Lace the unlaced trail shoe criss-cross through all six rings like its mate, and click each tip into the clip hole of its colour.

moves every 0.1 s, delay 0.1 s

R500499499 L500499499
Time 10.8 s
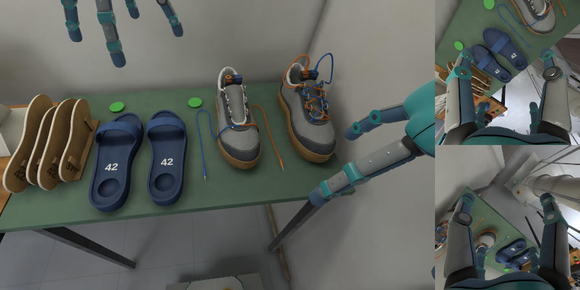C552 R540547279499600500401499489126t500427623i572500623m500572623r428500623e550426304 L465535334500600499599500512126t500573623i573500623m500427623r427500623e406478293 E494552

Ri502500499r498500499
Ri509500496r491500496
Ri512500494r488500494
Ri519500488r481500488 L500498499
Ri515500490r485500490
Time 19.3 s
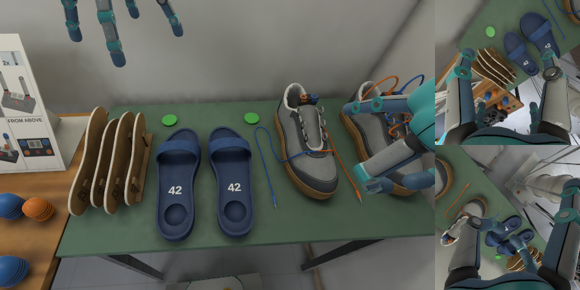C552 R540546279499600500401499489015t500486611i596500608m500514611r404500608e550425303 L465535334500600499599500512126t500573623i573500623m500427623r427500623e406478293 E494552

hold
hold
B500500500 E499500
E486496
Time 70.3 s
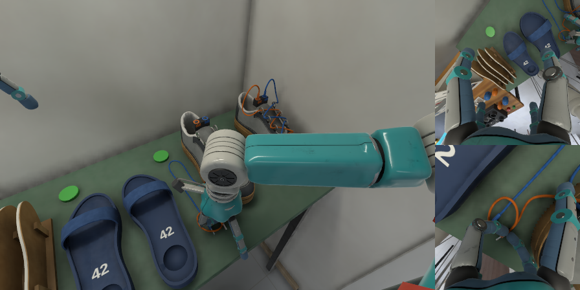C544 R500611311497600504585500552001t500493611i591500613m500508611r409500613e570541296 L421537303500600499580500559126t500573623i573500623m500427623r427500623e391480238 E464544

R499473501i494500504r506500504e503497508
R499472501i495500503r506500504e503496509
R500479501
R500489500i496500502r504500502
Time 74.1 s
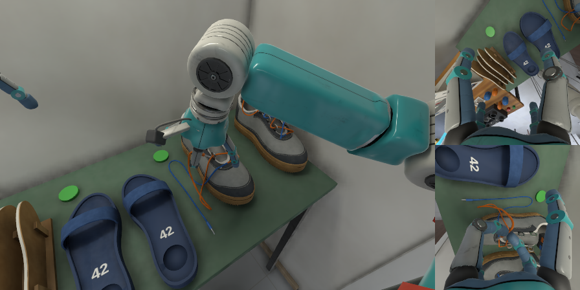C544 R488575328478596519514484598001t500493611i579500620m500508611r420500620e567540297 L421537303500600499580500559126t500573623i573500623m500427623r427500623e391480238 E464544

R499496510505475500500e497504491
R499497509505476501500e497504491
R500497508505477501500e497503492
R501498507505479501500e497502493
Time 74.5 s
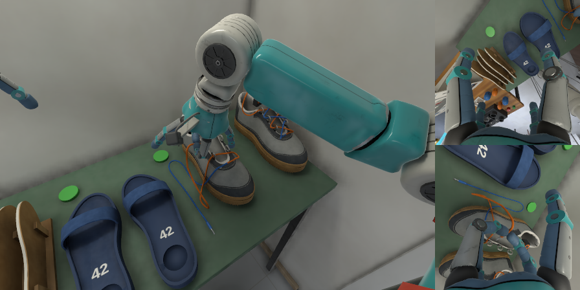C544 R487574333471594517478476595001t500493611i579500620m500508611r420500620e566542294 L421537303500600499580500559126t500573623i573500623m500427623r427500623e391480238 E464544

R501498507504481501500e497502493
R501499507504482502500e496502494
R501499505503485502500e496502495
R502499504503487501500e497501496
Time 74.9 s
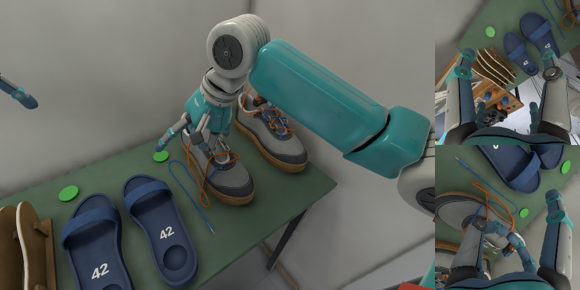C544 R487574336465593513452470583001t500493611i579500620m500508611r420500620e564543291 L421537303500600499580500559126t500573623i573500623m500427623r427500623e391480238 E464544

R502499504502489501500e497501497
R501499503501492501500e497501498
R501499502501494501500
hold
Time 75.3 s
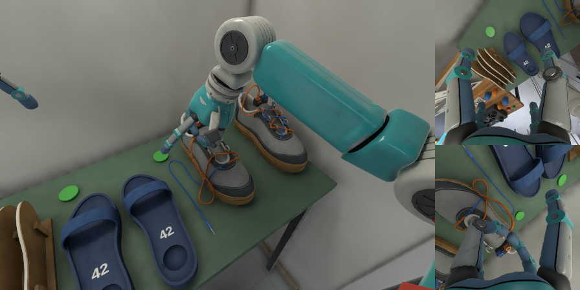C544 R488574338461592509440467573001t500493611i579500620m500508611r420500620e563543289 L421537303500600499580500559126t500573623i573500623m500427623r427500623e391480238 E464544

hold
hold
hold
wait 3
R509503505499497501500
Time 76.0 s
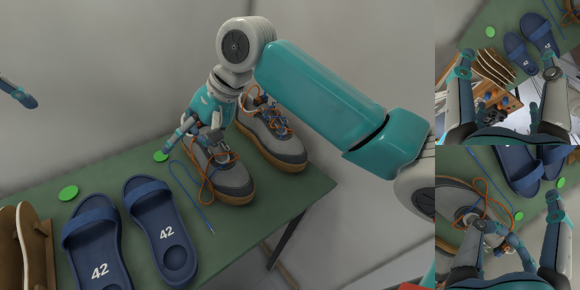C544 R488574338461592508438467571001t500493611i579500620m500508611r420500620e563543290 L421537303500600499580500559126t500573623i573500623m500427623r427500623e391480238 E464544

R517508511499495501500e511499503
R519515513498494502500
R515519511498494502500
R511517509498495501500
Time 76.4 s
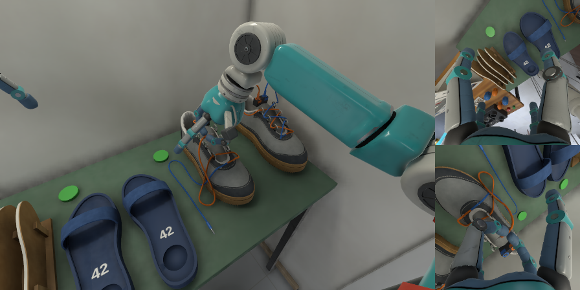C544 R493578342459591504434467568001t500493611i579500620m500508611r420500620e567543291 L421537303500600499580500559126t500573623i573500623m500427623r427500623e391480238 E464544

R508512508499497501500
R506507507501498500500
R504504505502499499500
R504502504503500498500
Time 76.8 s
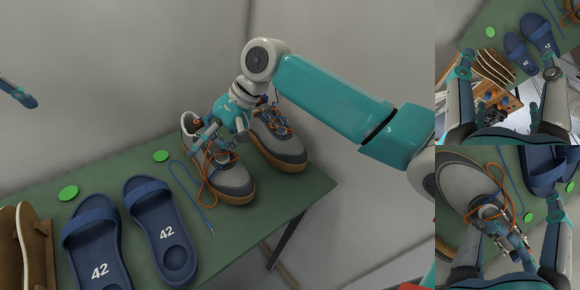C544 R497585346457591501431467564001t500493611i579500620m500508611r420500620e569542293 L421537303500600499580500559126t500573623i573500623m500427623r427500623e391480238 E464544

R504501504503500498500
hold
R501499501
hold
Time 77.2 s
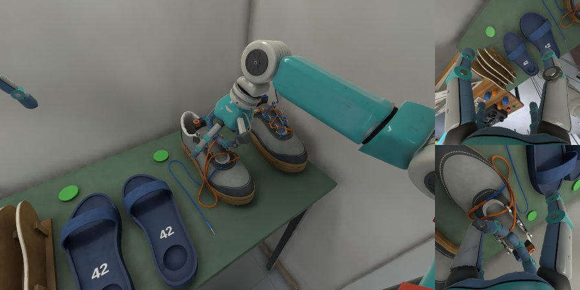C544 R498586347460591504430467563001t500493611i579500620m500508611r420500620e570542294 L421537303500600499580500559126t500573623i573500623m500427623r427500623e391480238 E464544

hold
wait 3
R500500500503505496500
R499501500505510492500
R499501500506512491500
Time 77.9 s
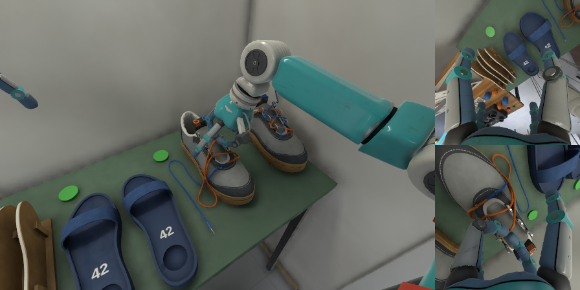C544 R498586348462592506431467564001t500493611i579500620m500508611r420500620e569542293 L421537303500600499580500559126t500573623i573500623m500427623r427500623e391480238 E464544

R499501501506511491500
R501501503506511491500
R502501503504511493500
R504500503499506500500
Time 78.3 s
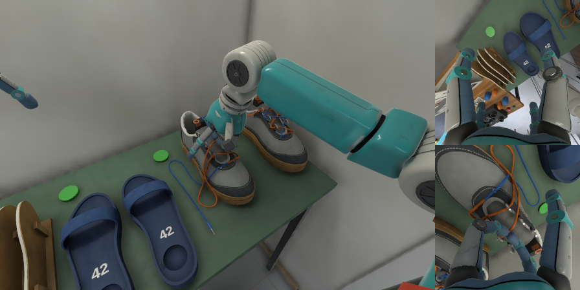C544 R498587349477595520438470573001t500493611i579500620m500508611r420500620e565543292 L421537303500600499580500559126t500573623i573500623m500427623r427500623e391480238 E464544

R505500503494500506500t500503499
R504500502495499506500t500501500m500498499
Rt500499500m500501500
Rt500498499m500503500
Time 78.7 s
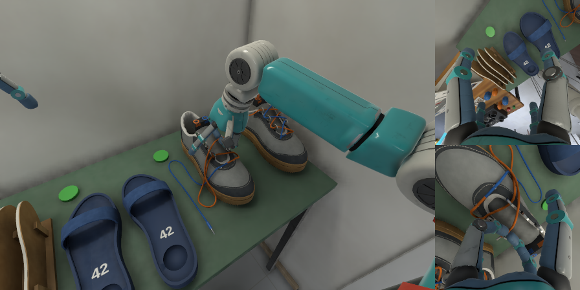C544 R499588350474595517443471577001t500493612i579500620m500507611r420500620e565543292 L421537303500600499580500559126t500573623i573500623m500427623r427500623e391480238 E464544

Rt500496499m500504500
Rt500495500m500505500
Ri508500496r493500496
Ri512500493r489500493
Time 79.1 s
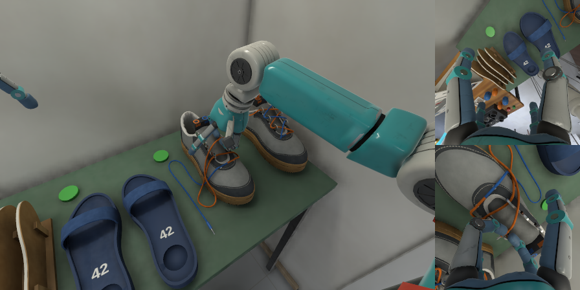C544 R499588350474595517443471577008t500489611i579500620m500511611r420500620e565543292 L421537303500600499580500559126t500573623i573500623m500427623r427500623e391480238 E464544

R501497500i511500493r488500492
R503491501499501503500r490500493
R506485502498502507500i504500497r493500494
R510486505496503511500i504500497
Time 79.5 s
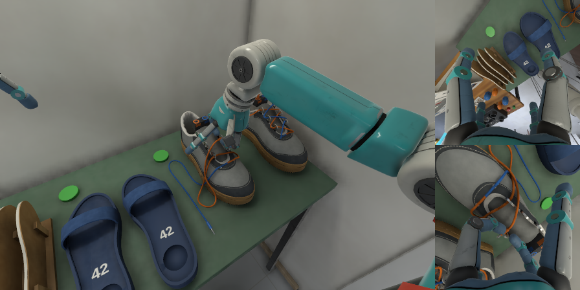C544 R500586351473595516444471577012t500487611i591500613m500513611r409500612e566543292 L421537303500600499580500559126t500573623i573500623m500427623r427500623e391480238 E464544

R513490509495504513500
R515497511495504514500i503500497
R515501511496504514500i503500497r498500498
R510501507497503509500i503500497r496500496
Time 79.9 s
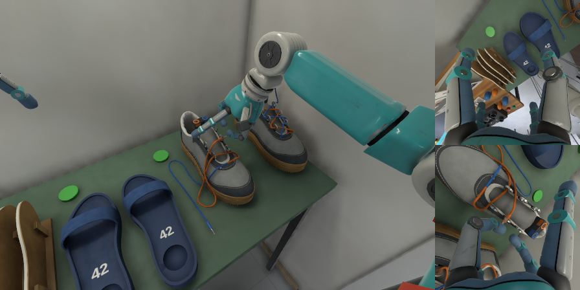C544 R504583354457589512454467582012t500487611i593500611m500513611r408500612e571543291 L421537303500600499580500559126t500573623i573500623m500427623r427500623e391480238 E464544

hold
hold
hold
hold
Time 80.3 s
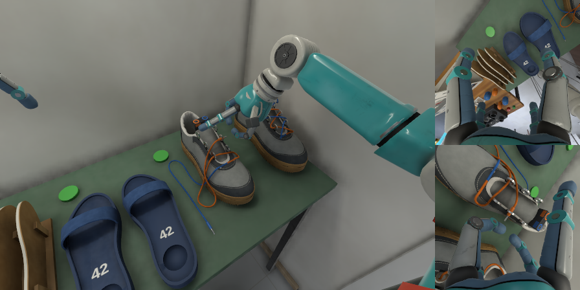C544 R507583356450586511459466584012t500487611i593500611m500513611r408500612e573543290 L421537303500600499580500559126t500573623i573500623m500427623r427500623e391480238 E464544

hold
hold
R499502498500495498500
R497504496500489495500
R496505496499487494500
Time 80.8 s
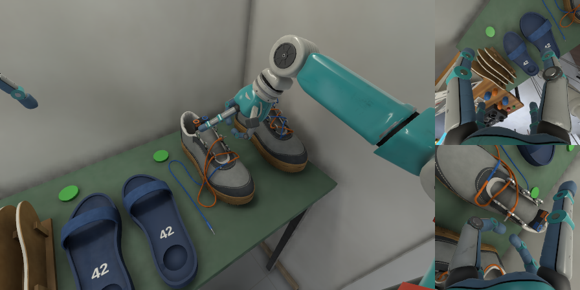C544 R506584356451587510456466583012t500487611i593500611m500513611r408500612e573542291 L421537303500600499580500559126t500573623i573500623m500427623r427500623e391480238 E464544

R496506497499487494500
R495507497
R495508497500497499500
R496508497
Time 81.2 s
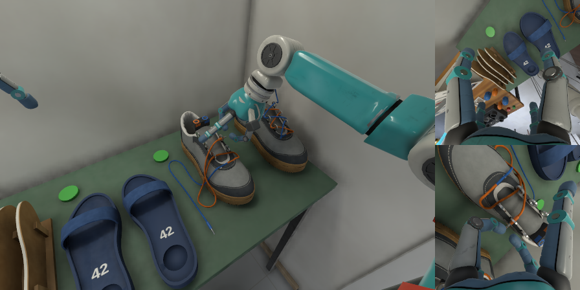C544 R505587354457590501441471575012t500487611i593500611m500513611r408500612e571541296 L421537303500600499580500559126t500573623i573500623m500427623r427500623e391480237 E464544

R497505499
R498502500
hold
R501499499
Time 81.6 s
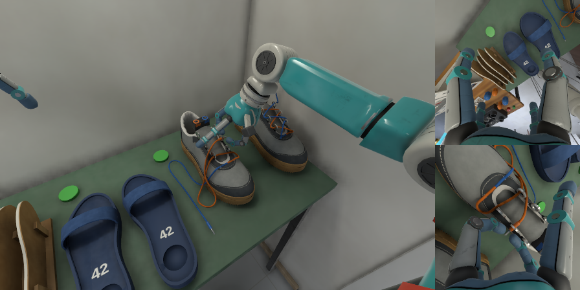C544 R503590354457590501440471574012t500487611i593500611m500513611r408500612e570541296 L421537303500600499580500559126t500573623i573500623m500427623r427500623e391480238 E464544

Rt500504500i503500497m500496500
Rt500505500m500495500
Rt500505500m500495500
Rt500505500m500495500
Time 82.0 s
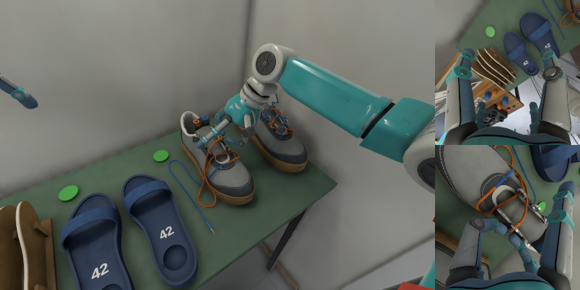C544 R503590354457590501440471574007t500490611i593500611m500511611r408500612e570541296 L421537303500600499580500559126t500573623i573500623m500427623r427500623e391480238 E464544

Rt500505500m500495500
Rt500503500
Rt500502498i503500498m500496497r497500497
Rt500503497i499500500m500494495r499500500
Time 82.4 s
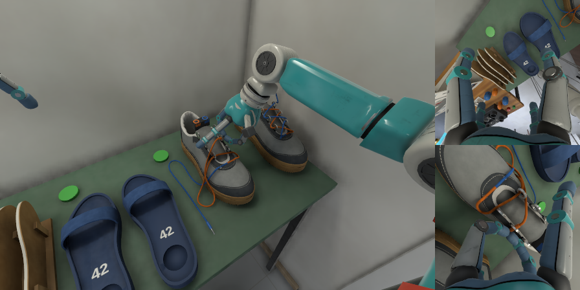C544 R503590354457590501440471574000t500495612i593500612m500507612r408500612e570541296 L421537303500600499580500559126t500573623i573500623m500427623r427500623e391480238 E464544

R501499500500501501500i497500502r502500502
R503501502498505504500t500505497i495500504m500493495r503500503
R505503503497508508500i495500504r504500503
R504503503498506506500i494500504r504500503
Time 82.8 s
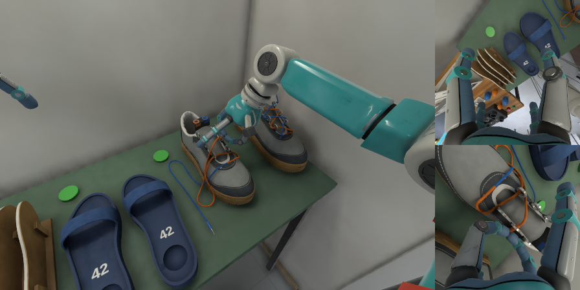C544 R503590354455589501443470576000t500495611i591500613m500506612r409500613e570541295 L421537303500600499580500559126t500573623i573500623m500427623r427500623e391480238 E464544

R502500501i495500504
Ri495500503
hold
Ri499500500m500493495
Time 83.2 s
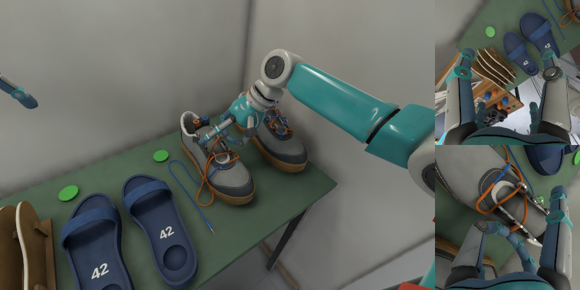C544 R504591355450587502449469580000t500495612i585500617m500506612r414500617e571541294 L421537303500600499580500559126t500573623i573500623m500427623r427500623e391480238 E464544

Ri498500501
Ri497500501
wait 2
R503500503500501500500
R506501507501502500500
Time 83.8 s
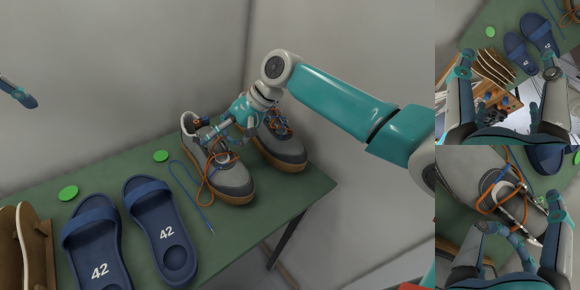C544 R504591355450587502449469580000t500495612i580500620m500506612r414500617e571541294 L421537303500600499580500559126t500573623i573500623m500427623r427500623e391480238 E464544

R507501509501503499500
R506500508
R504494504499503502500
R501487499497504504500
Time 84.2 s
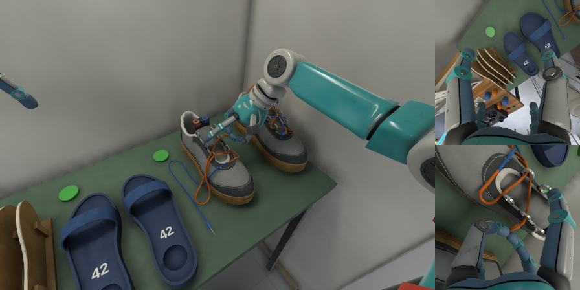C544 R507592359451587504451469582000t500495612i581500619m500506612r414500617e571541295 L421537303500600499580500559126t500573623i573500623m500427623r427500623e391480238 E464544

R497482494498503503500
R494479491
R495476492502501497500
R497474496505501494500e498500499
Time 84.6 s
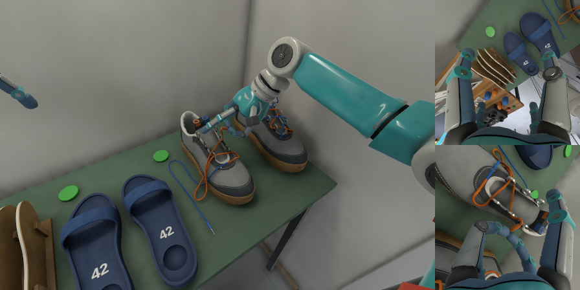C544 R505584357448585504455469584000t500495612i580500619m500506612r414500617e572541294 L421537303500600499580500559126t500573623i573500623m500427623r427500623e391480238 E464544

R498473499508501491500e496500501
R497472499509501489500
R497472499510501488500
R497472501511501487500
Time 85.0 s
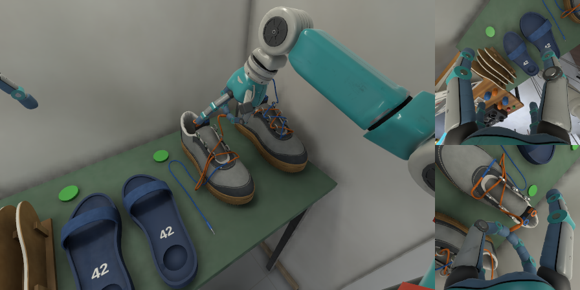C544 R504573357461591516452466581000t500495612i580500619m500506612r414500617e571541294 L421537303500600499580500559126t500573623i573500623m500427623r427500623e391480238 E464544

R496473502511502487500
R496475502510502489500
R498483501506501493500
hold
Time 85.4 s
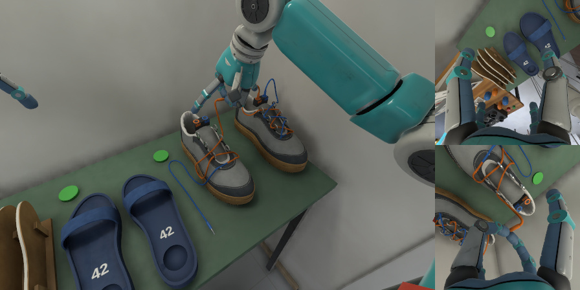C544 R503562358478592531448462576000t500495612i580500619m500506612r414500617e568540299 L421537303500600499580500559126t500573623i573500623m500427623r427500623e391480238 E464544

hold
hold
hold
hold
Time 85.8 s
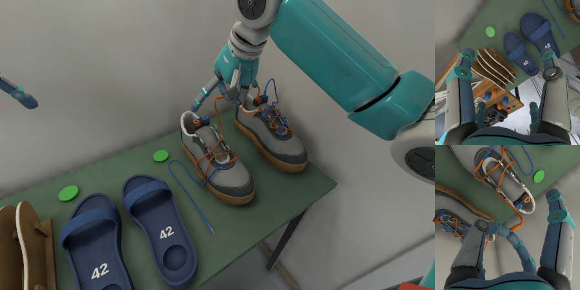C544 R503562358479593531447462576000t500495612i580500619m500506612r414500617e567539300 L421537303500600499580500559126t500573623i573500623m500427623r427500623e391480238 E464544

hold
R501497500
R500487504501500501500
R499475510503500502500
R498464515505500504500
R498459517507500505500
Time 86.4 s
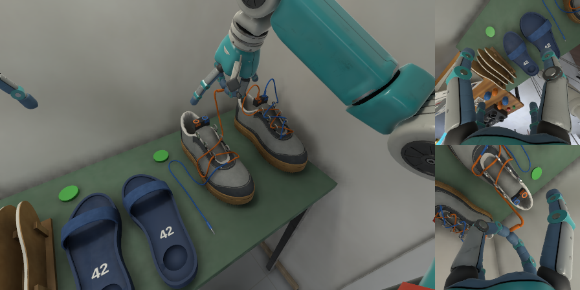C544 R503557360477592533448460576000t500495612i580500619m500506612r414500617e566538303 L421537303500600499580500559126t500573623i573500623m500427623r427500623e391480238 E464544

R499456518508500505500
R499456517508500505500
R499455518508500506500
R498457518508500505500
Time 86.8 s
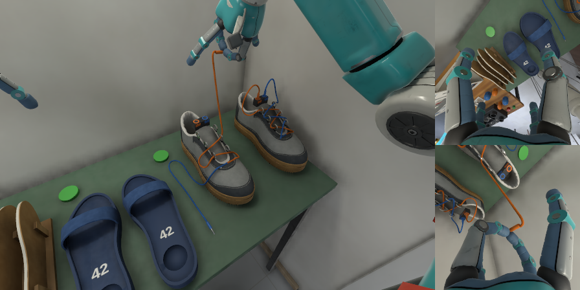C544 R502539369471586542451448571000t500495612i580500619m500506612r414500617e565534310 L421537303500600499580500559126t500573623i573500623m500427623r427500623e391480238 E464544

R499461516508500505500
R499466513506500504500
R499472510504500503500
R500478508503500502500
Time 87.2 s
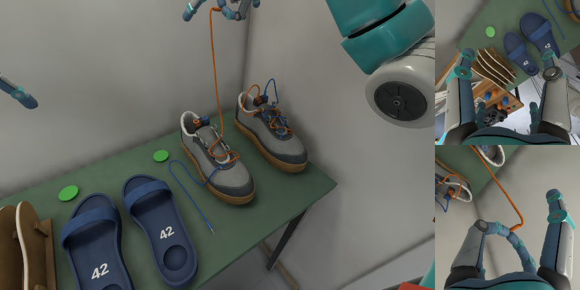C544 R501522376465578551455438565000t500495612i580500619m500506612r414500617e562529317 L421537303500600499580500559126t500573623i573500623m500427623r427500623e391480238 E464544

R500488504
hold
Rt500505496i499500501m500494496
hold
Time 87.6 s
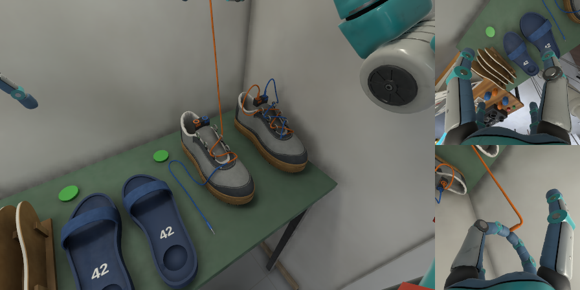C544 R500516378463576553457436563000t500495612i580500619m500506612r414500617e561526320 L421537303500600499580500559126t500573623i573500623m500427623r427500623e391480238 E464544

hold
hold
hold
R501498499
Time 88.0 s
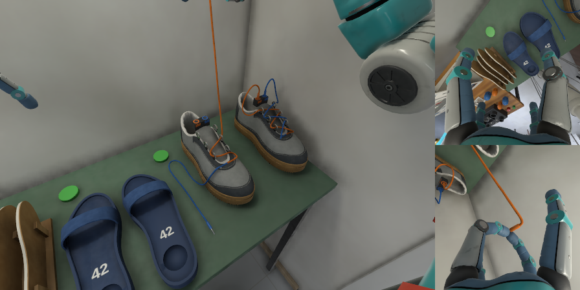C544 R500517378463576553457436563000t500495612i579500620m500507612r414500617e561526320 L421537303500600499580500559126t500573623i573500623m500427623r427500623e391480238 E464544

hold
hold
hold
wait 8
R501502498499501500500
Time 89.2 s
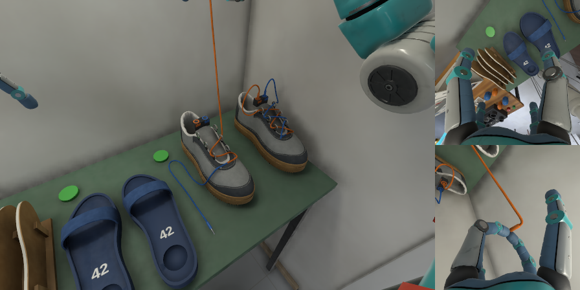C544 R500516378463576553457436563000t500495612i579500620m500507612r414500617e561526320 L421537303500600499580500559126t500573623i573500623m500427623r427500623e391480238 E464544

R504508497497505499500
R507517494495510499500e505504495
R509526491493514499500e509506493
R513533488490518499500e510507491
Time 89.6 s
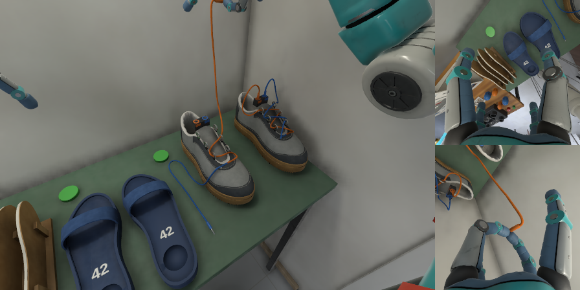C544 R502522377470580552463440571000t500495612i579500620m500507612r414500617e562527319 L421537303500600499580500559126t500573623i573500623m500427623r427500623e391480238 E464544

R516538485488523499500e509509488
R519543482486527500500e510510485
R520545478485530502500e510512482
R522546475484532505500e511514479
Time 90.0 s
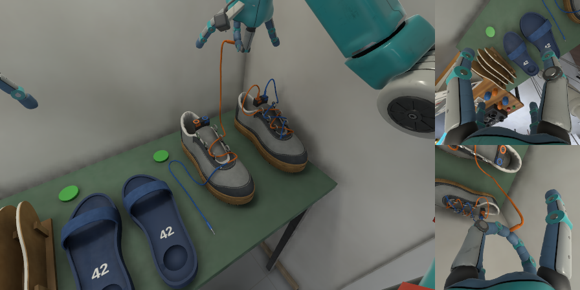C544 R510540370488589544492455589000t500495612i579500620m500507612r414500617e566531314 L421537303500600499580500559126t500573623i573500623m500427623r427500623e391480238 E464544

R524546472484534507500e514515474
R525545470485536508500e516515470
R525542469487535510500e519514466
R525538469489533511500e521513462
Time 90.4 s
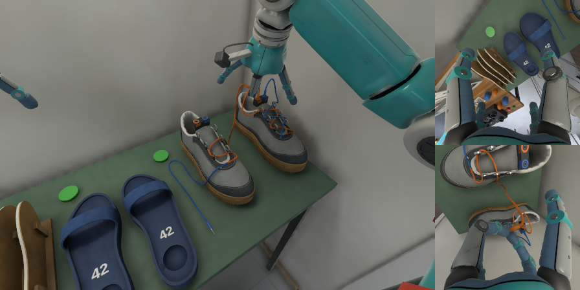C544 R520561357496596526542478588000t500495612i579500620m500507612r414500617e572537303 L421537303500600499580500559126t500573623i573500623m500427623r427500623e391480238 E464544

R522532471491529511500e521510462
R519525474494525509500e519507466
R515519480496519507500e515504472
R510512486497513505500e511502479
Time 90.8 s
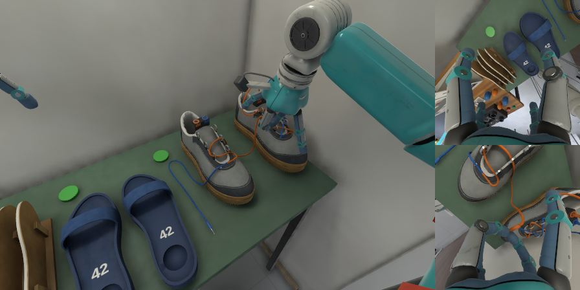C544 R529574345491598518576495565000t500495612i579500620m500507612r414500617e581542287 L421537303500600499580500559126t500573623i573500623m500427623r427500623e391480238 E464544

R506506491499508503500e507501488
R503502496
hold
hold
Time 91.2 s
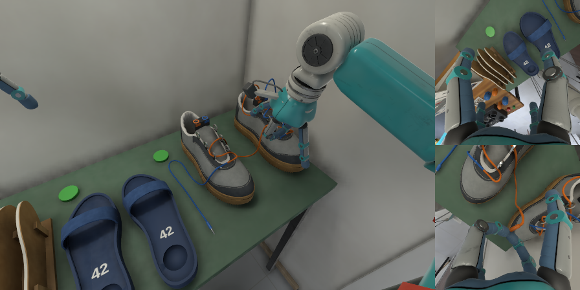C544 R531577342488598517582500557000t500495612i579500620m500507612r414500617e584543281 L421537303500600499580500559126t500573623i573500623m500427623r427500623e391480238 E464544

hold
hold
R500511498497500499500
R499524496494500497500
